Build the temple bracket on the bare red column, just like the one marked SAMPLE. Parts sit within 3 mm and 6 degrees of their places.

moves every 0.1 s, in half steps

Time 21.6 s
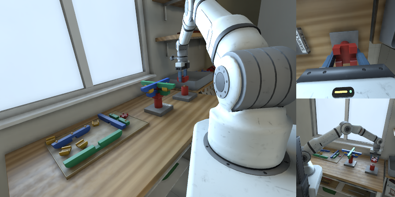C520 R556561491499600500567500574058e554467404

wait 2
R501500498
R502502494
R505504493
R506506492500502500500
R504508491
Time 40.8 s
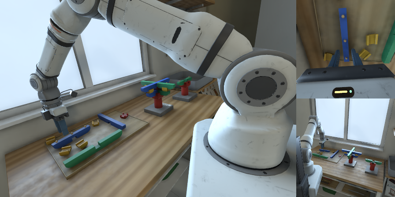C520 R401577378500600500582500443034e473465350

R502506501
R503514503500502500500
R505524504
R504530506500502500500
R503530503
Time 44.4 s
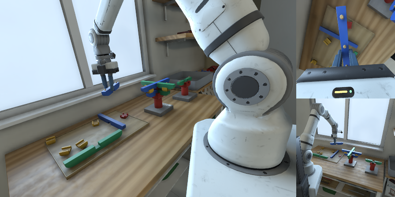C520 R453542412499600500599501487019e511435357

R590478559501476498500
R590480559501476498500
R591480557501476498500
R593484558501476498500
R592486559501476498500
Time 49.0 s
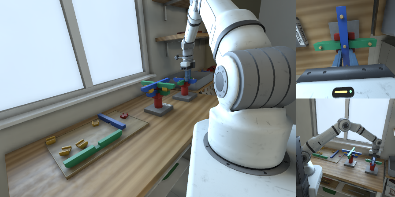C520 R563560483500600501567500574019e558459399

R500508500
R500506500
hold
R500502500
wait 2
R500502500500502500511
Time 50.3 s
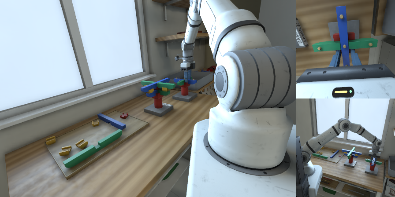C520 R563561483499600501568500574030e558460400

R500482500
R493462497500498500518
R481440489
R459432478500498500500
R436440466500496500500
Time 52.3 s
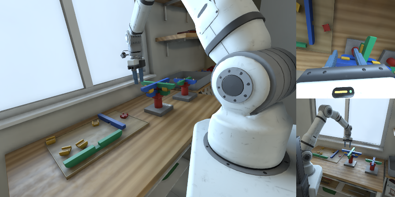C520 R482545440500600500544500590048e523438371

R411542453500492500500
R417552455499492502500
R423562460499490502500
R436572466499490502500
R450578474500492500500
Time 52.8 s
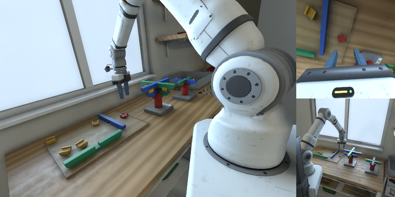C520 R462562429500600500537500593048e510444371

R466574483
R480564491
R493548497501498503500
R498532499
R501516498
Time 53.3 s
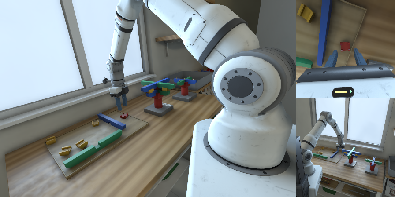C520 R458575427500600500535500594048e503452375

R500506500
hold
hold
hold
R501508498
R501520498
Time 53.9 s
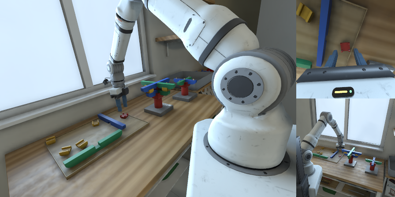C520 R458577427500600500535500594048e502453376

R498536499
R498546499
R500544500
R500536500
R500524500
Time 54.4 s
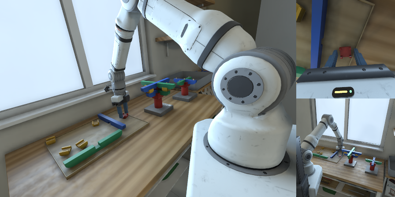C520 R458587427500600500535500594048e499458379

R500516500
hold
hold
R500500500500500500460
R500500500500500500460
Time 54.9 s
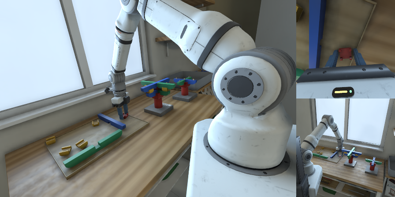C520 R458589427500600500535500594045e499460380

R500500500500500500460
R500498500500500500464
hold
hold
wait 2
R500486500
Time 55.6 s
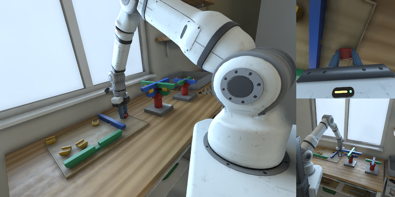C520 R458588427500600500535500594033e499460380

R502470501
R506444502500502500500
R509422504
R518404510498504499500
R528398516498508499500
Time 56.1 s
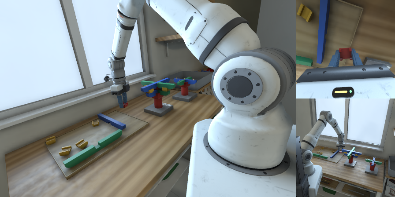C520 R460572428500600500537500593033e504450375

R542400525500510500500
R552408531500510500500
R564418539500508500500
R570428545501508498500
R577438549501510498500
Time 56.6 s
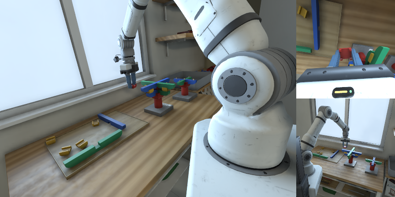C520 R474549437499600500544500590033e518440371

R583446551500510500500
R587456555500510500500
R590464559501510498500
R593474558501508498500
R593482558500508500500
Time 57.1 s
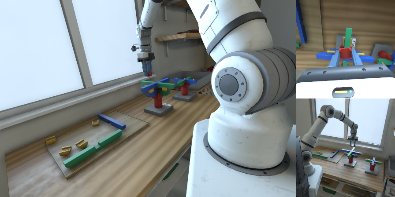C520 R497537452500600501552500585033e529438374

R595488558500510500500
R594492560501510498500
R594498560501510498500
R594502560500510500500
R594508560500508500500
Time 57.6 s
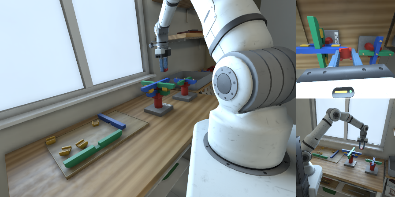C520 R525536470499600500560500580033e539442383

R592514559501508498500
R593520558503510499500
R591526557502510501500
R585532554500508500500
R575538548501506498500
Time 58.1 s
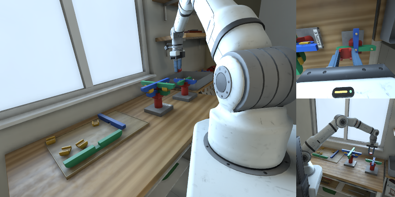C520 R549543485499600500566500575033e550454395

R556542537
R540540524
R520532513
R508522506500502500500
R499512502
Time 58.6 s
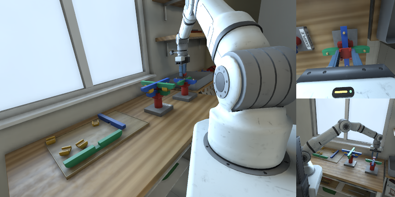C520 R556551490500600500567500574033e554462401

hold
hold
R501498498
hold
R503500497
R504502495
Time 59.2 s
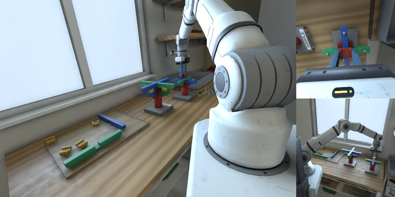C520 R556552489500600500567500574033e554462401

R507504494
R507504494
R505504493
R505506493
R504508495
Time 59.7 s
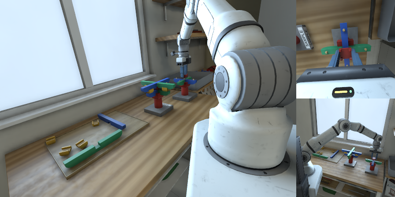C520 R558553488500600500567500574033e555461400

R503510497
R501510498
R500510500
R500510500
R500508500
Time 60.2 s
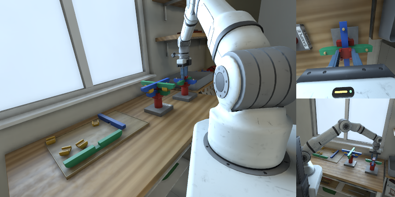C520 R558556487500600500567500574033e555461401

R500504500
R500502500
hold
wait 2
R500500500500500500510
hold
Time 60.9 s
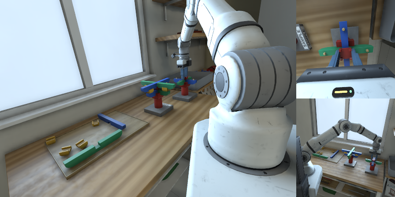C520 R558557487500600500567500574033e555462401

hold
hold
hold
hold
R500492500
R500480500
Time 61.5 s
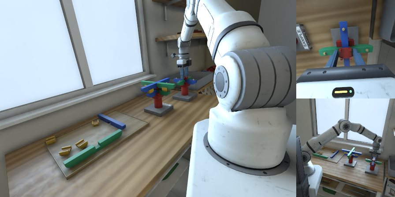C520 R558556487500600500567500574043e555462401

R494456498502500501504
R484432491
R463424480500502500500
R436432466498506499500
R416450453498508499500
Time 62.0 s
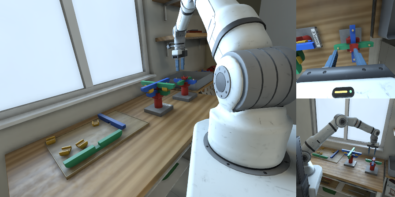C520 R551541483500600501569500572047e551452394

R405466448500508500500
R401480446500508500500
R399488446499508502500
R399494446499508502500
R399498446499508502500
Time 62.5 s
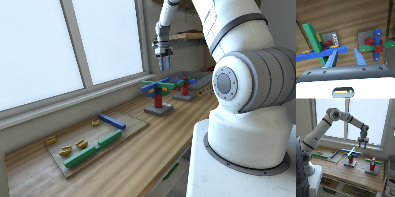C520 R522535467500600501575499566047e540442383

R399504446498508499500
R399508446498510499500
R399510446499510502500
R401512446499508502500
R401516446499508502500
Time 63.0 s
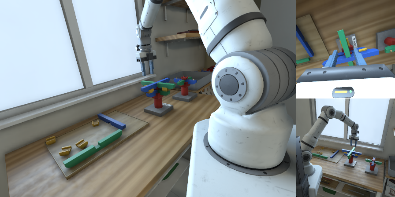C520 R495538453500600501580499560047e529439375

R401518446500508500500
R401520446500508500500
R401522446499508502500
R401526446499510502500
R403528447499510502500
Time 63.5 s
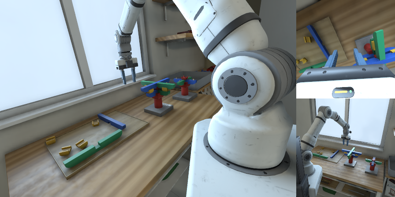C520 R468544438500600501585499553047e517440371

R403530447499508502500
R405532448499508502500
R405536448500508500500
R407540449500508500500
R408546451499508502500
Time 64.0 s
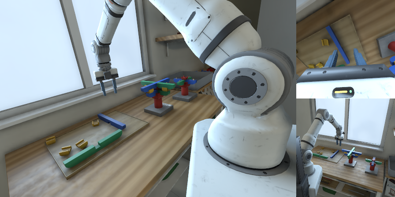C520 R443554424501600501589499546047e502446368

R410550452499508502500
R415554455499508502500
R424560459499506502500
R442562468499504502500
R461560479500504500500
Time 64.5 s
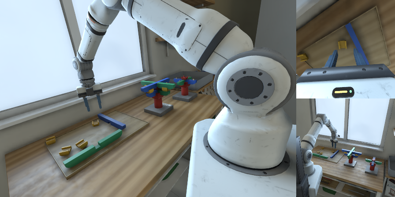C520 R424569414500600500591500541047e487458367

R479548489
R492534494
R498518499
hold
hold
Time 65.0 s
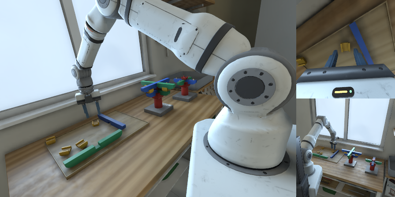C520 R422576413500600500591500540047e484463368

hold
hold
R500508500
R500520500
R501536498
R501544498
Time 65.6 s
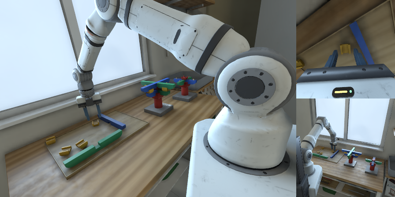C520 R422581413500600500591500540047e483465368

R501544498
R500536500
R500524500
R500514500
hold
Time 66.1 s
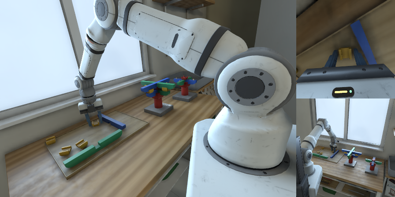C520 R422589412500600500591500540047e480470370

hold
R500500500500500500460
R500500500500500500460
R500500500500500500460
R500498500500500500463
hold
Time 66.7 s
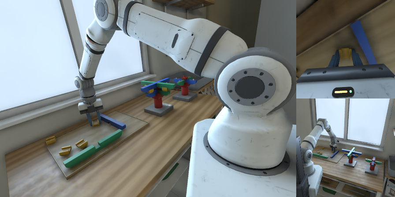C520 R422588412500600500591500540033e480470370

hold
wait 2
R500486500
R504470502
R512444507
R525426517500498500500
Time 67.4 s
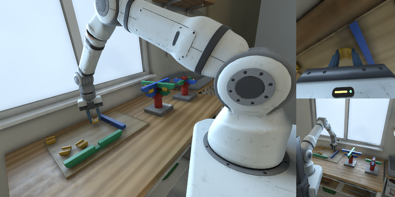C520 R423582413500600500591500540033e482466369

R547420531500496500500
R565426546500494500500
R575432554498494499500
R578438556498492499500
R582444557501492498500
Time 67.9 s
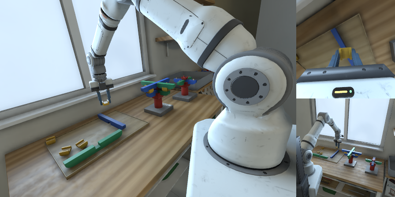C520 R439563425500600500589501545033e496453371

R584446558501492498500
R585450561500490500500
R585454561500490500500
R587456561501492498500
R587456561501492498500
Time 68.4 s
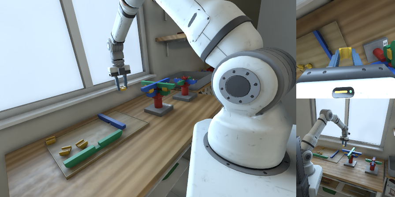C520 R462550441500600500585500553033e510447375

R587458561501492498500
R589462562500492500500
R588464564500490500500
R588466564501490498500
R590470565501492498500
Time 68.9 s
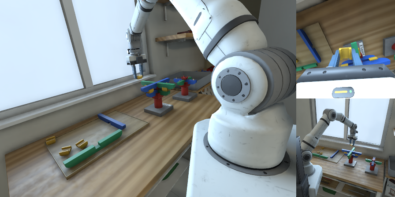C520 R485540458500600500580500560033e522445380

R590472563500492500500
R592474564500492500500
R591478566501492498500
R591484566503492499500
R591488566502492501500
